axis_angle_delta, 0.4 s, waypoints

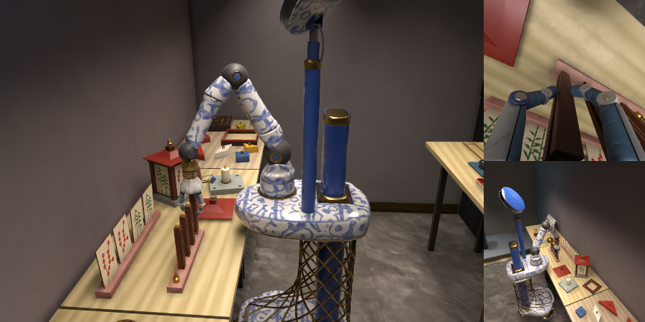R 386 115 131, 0 0 -100, 0 100 0, 23, tips 0 -19 146, 17 10 146, -17 10 146. Base. Camera 6 1474 920, 12 -91 -39, -99 -12 -3

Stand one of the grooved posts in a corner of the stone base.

position: 0.0 -4.9 4.4; rotation: 0.00 -0.02 -1.00 9.3; gripper: 0.9; thumb: 0.0 0.7 -0.3; index: -1.1 -0.5 -0.5; middle: 1.1 -0.5 -0.5
base: 0.0 0.0 0.0
